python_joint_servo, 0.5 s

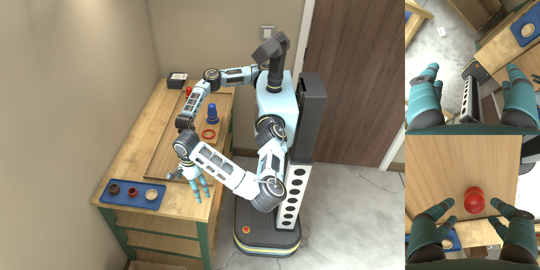R joints 92 -6 -100 70 -85 81 90, 446 104 111, 0 0 -100, -97 25 0, 61, tips 19 -39 131, 19 39 131, -19 39 131, -19 -39 131. L joints 125 88 -96 109 -79 116 -25, 363 432 310, 0 0 -100, 67 -74 0, 112, tips 19 66 131, 19 -66 131, -19 -66 131, -19 66 131. Torso joints 706. Base. Camera 198 1040 1139, 13 -72 -68, -99 -11 -7
right.servo_j([1.606, -0.102, -1.749, 1.221, -1.476, 1.413, 1.564])
right.gripper.move(0.061)
right.move_thumb(0.019, -0.039, 0.131)
right.move_index(0.019, 0.039, 0.131)
right.move_middle(-0.019, 0.039, 0.131)
right.move_ring(-0.019, -0.039, 0.131)
left.servo_j([2.177, 1.545, -1.680, 1.902, -1.384, 2.033, -0.434])
left.gripper.move(0.112)
left.move_thumb(0.019, 0.066, 0.131)
left.move_index(0.019, -0.066, 0.131)
left.move_middle(-0.019, -0.066, 0.131)
left.move_ring(-0.019, 0.066, 0.131)
torso.move(0.706)
base.move(0.000, 0.000, 0.000)

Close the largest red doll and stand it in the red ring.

right.servo_j([1.542, -0.125, -1.797, 1.194, -1.516, 1.354, 1.568])
right.gripper.move(0.042)
right.move_thumb(0.019, -0.028, 0.131)
right.move_index(0.019, 0.029, 0.131)
right.move_middle(-0.019, 0.029, 0.131)
right.move_ring(-0.019, -0.029, 0.131)
